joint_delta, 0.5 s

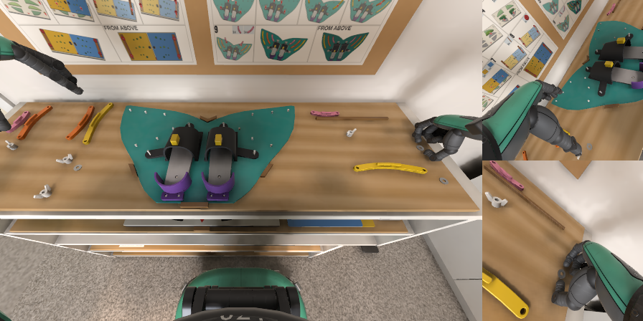R joints 97 101 -95 108 81 -43 11, 473 -487 11, 0 0 -100, 100 -1 0, 16, tips 17 25 106, 17 68 107, 6 44 74, -10 40 66, -21 39 59. L joints 27 62 24 121 86 -100 -5, 429 348 191, 0 0 -100, -85 53 0, 96, tips 15 12 123, 21 -106 124, 4 -106 125, -13 -107 122, -28 -104 102. Torso joints 175. Base. Head 0 43. Camera 172 0 387, 57 0 -82, 0 -100 0

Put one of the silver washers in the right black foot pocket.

R495496497496498508501501t500500500i499500500m500500500l500500500 L501501499500500500500500 E500499
